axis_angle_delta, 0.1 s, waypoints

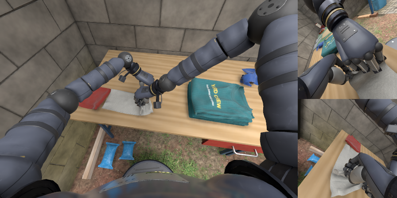R 458 3 886, 2 5 -100, 33 94 6, 0, tips 15 46 121, 22 56 125, 4 55 124, -13 51 122, -27 52 109. L 546 -34 887, -1 -3 -100, 33 94 -3, 0, tips 16 -37 125, 20 -51 126, 8 -50 127, -12 -47 122, -27 -49 109. Base. Head -5 55. Camera 122 -6 1416, 57 -5 -82, -9 -100 0

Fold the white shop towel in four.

right position: -0.4 -1.0 -1.5; rotation: 0.93 -0.24 0.27 0.3; thumb: 0.4 2.2 -1.2; index: -0.3 -1.7 -0.8; middle: 0.1 -0.8 -0.4; ring: 0.0 0.0 0.0; little: 0.0 0.1 0.0
left position: 0.0 0.0 0.0; rotation: 0.63 -0.77 -0.05 0.7; thumb: 0.4 -3.7 -1.8; index: -0.1 2.0 -0.9; middle: -0.4 1.3 -0.7; ring: 0.0 0.0 0.0; little: 0.0 0.0 0.0
base: 0.0 0.0 -0.1
head: 0.1 0.0
